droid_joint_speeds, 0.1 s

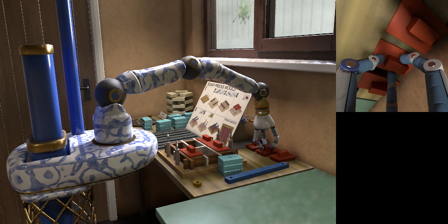R joints -10 73 -30 49 34 55 -19, 727 -22 24, 15 0 -99, 99 5 15, 33, tips 0 -24 146, 21 13 146, -21 12 147. Torso joints 543. Base. Camera -98 -1037 468, 33 92 -21, 94 -35 -4

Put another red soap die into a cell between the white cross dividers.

[0.01, 0.02, 0.00, -0.02, 0.00, 0.00, 0.00, 0.77, 0.000, 0.000, 0.000, 0.000, 0.000, 0.000, 0.000, 0.000, 0.000, 0.000, 0.000, 0.000, 0.00]
